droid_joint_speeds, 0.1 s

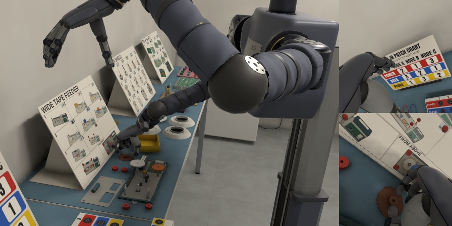R joints 1 44 -33 105 4 -60 64, 450 -301 6, 0 0 -100, 96 -29 0, 13, tips 18 27 107, 18 65 107, 6 45 63, -10 43 56, -22 42 51. L joints 92 51 -58 103 70 -98 44, 560 254 503, 0 0 -100, -100 0 0, 96, tips 15 12 123, 21 -106 124, 4 -106 125, -13 -107 122, -28 -104 102. Torso joints 862. Base. Camera 475 1068 699, -12 -93 -35, -99 10 7

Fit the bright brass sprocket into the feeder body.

[0.01, 0.12, 0.15, 0.36, 0.16, -0.39, 0.03, 0.84, 0.000, 0.000, 0.000, 0.000, 0.000, 0.000, 0.000, -0.002, 0.019, 0.000, -0.002, 0.017, 0.000, -0.001, 0.016, 0.00, 0.00, 0.00, 0.00, 0.00, 0.00, 0.00, 0.00, 0.000, 0.000, 0.000, 0.000, 0.000, 0.000, 0.000, 0.000, 0.000, 0.000, 0.000, 0.000, 0.000, 0.000, 0.000, 0.000, 0.000, 0.000, 0.00]
